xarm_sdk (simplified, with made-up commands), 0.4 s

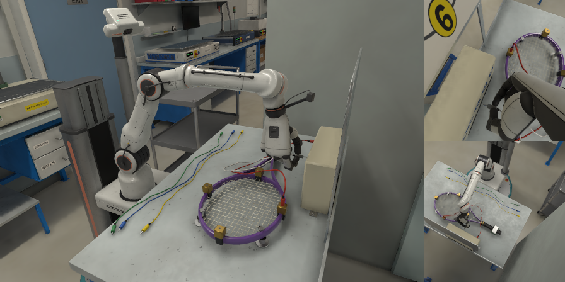R 717 143 117, 30 63 -72, -4 -74 -67, 0, tips 24 52 155, 26 77 157, 9 64 89, -14 61 79, -31 60 72. Base. Camera 870 -755 619, -43 79 -44, 89 46 -5
arm.set_servo_cartesian([717.4, 143.3, 117.2, -137.1, -11.3, -13.5])
arm.set_gripper_position(0)
arm.move_thumb(24.2, 51.7, 154.6)
arm.move_index(26.1, 77.5, 156.6)
arm.move_middle(9.1, 63.9, 89.2)
arm.move_ring(-14.0, 60.6, 79.1)
arm.move_little(-31.2, 59.7, 72.0)
base.move(0.0, 0.0, 0.0)

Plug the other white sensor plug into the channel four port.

arm.set_servo_cartesian([721.8, 143.7, 117.5, -136.7, -11.7, -13.9])
arm.move_thumb(25.2, 57.6, 152.7)
arm.move_index(27.1, 72.3, 153.7)
arm.move_middle(9.1, 63.9, 89.3)
arm.move_ring(-14.2, 60.6, 79.1)
arm.move_little(-30.4, 59.3, 72.4)
base.move(0.1, 0.0, 0.0)
